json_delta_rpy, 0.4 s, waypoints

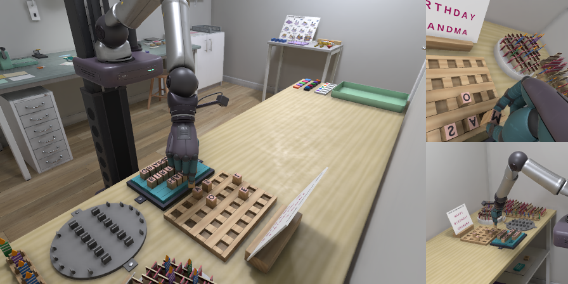R 648 -174 93, 0 2 -100, 71 -70 -1, 5, tips 15 34 124, 16 64 125, 6 45 63, -10 42 56, -22 41 51. Camera 1024 -537 503, -55 66 -51, 76 65 2

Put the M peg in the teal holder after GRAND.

{"arm": {"position": {"x": -47.5, "y": 23.2, "z": 3.5}, "rotation": {"roll": -0.8, "pitch": -0.4, "yaw": -40.6}, "grip": 0.00, "thumb": {"thumb_x": 5.5, "thumb_y": 36.5, "thumb_z": -20.2}, "index": {"index_x": 7.1, "index_y": -39.0, "index_z": -21.0}, "middle": {"middle_x": 0.0, "middle_y": -0.6, "middle_z": 0.7}, "ring": {"ring_x": -0.1, "ring_y": 0.3, "ring_z": -0.4}, "little": {"little_x": 0.7, "little_y": -0.7, "little_z": 0.8}}}
